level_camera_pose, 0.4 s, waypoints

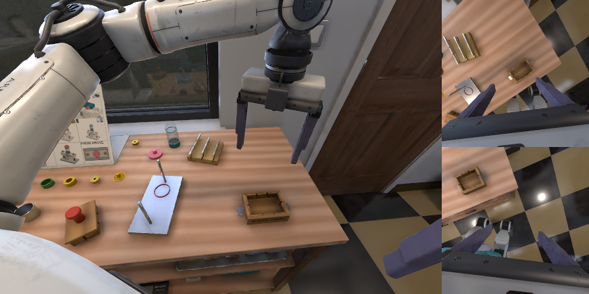R 292 266 41, 0 100 0, 91 0 -41, 128. L 105 263 295, 0 100 0, 92 0 -39, 113. Base. Head 24 41. Camera 498, 0 66 76, 100 0 0
R573567260500600500591500459128 L526566324500600500592500461113 B500500500 E500500

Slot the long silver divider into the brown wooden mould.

L508576345500600500594500467048
